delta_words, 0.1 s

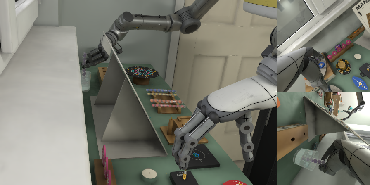R -188 353 1103, -80 53 -28, 32 0 -95, 3, tips 16 36 134, 18 63 135, 7 49 68, -11 46 61. L 153 264 401, 0 100 0, 99 0 16, 104, tips 9 10 133, 25 -112 135, 6 -113 135, -11 -113 131. Base. Camera 463, 4 38 92, 100 -9 0

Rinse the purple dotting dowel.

R left 14 near 1 close 3t499511497i501491496r500500500 L right 0 B500500500
